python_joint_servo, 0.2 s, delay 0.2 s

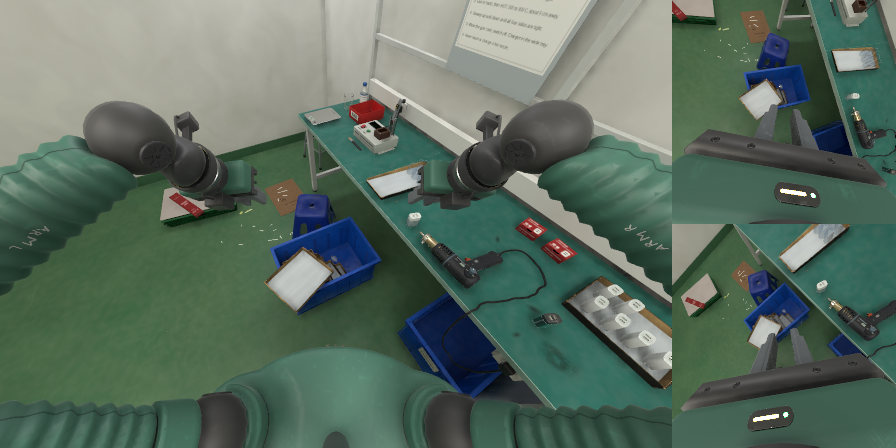R joints 99 36 131 104 143 -71 36, 453 -188 1190, 50 12 -86, 0 -99 -14, 25. L joints 97 37 131 104 141 -72 38, 453 178 1190, 50 -12 -86, -1 -99 14, 25. Torso joints 565. Base. Head 0 52. Camera 106 -3 1545, 61 0 -79, 0 -100 0
right.servo_j([1.731, 0.632, 2.283, 1.817, 2.487, -1.237, 0.622])
right.gripper.move(0.025)
left.servo_j([1.689, 0.653, 2.282, 1.822, 2.456, -1.249, 0.656])
left.gripper.move(0.025)
torso.move(0.565)
base.move(0.000, 0.000, 0.000)
head.move(0.000, 0.909)

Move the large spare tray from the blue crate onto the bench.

right.servo_j([1.731, 0.630, 2.284, 1.818, 2.487, -1.237, 0.623])
left.servo_j([1.690, 0.654, 2.282, 1.822, 2.456, -1.249, 0.655])
base.move(0.044, 0.018, 0.223)
